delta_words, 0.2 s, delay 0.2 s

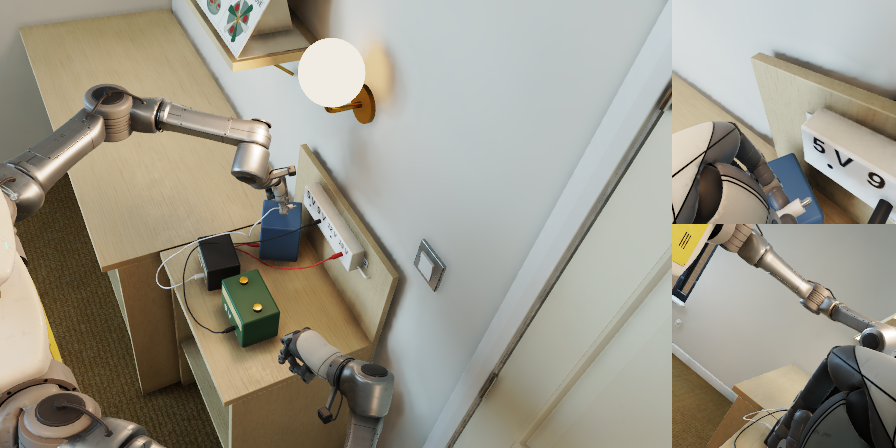R 38 1138 672, -40 87 30, -59 -49 64, 0, tips 22 48 87, 19 51 134, 6 47 80, -11 43 71. L 19 1164 1130, 37 91 -20, -1 -21 -98, 0, tips 18 -42 122, 19 -62 123, 7 -48 68, -11 -47 60. Base. Camera 2153, 9 73 68, 99 -13 0

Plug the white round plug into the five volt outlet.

R right 0t500501500i500500500m500500500r500500500 L right 1 down 2 away 1 tipnear 1 ccw 2 tipleft 1 open 1t502478490i505521487m500500500r500500500 B500500500
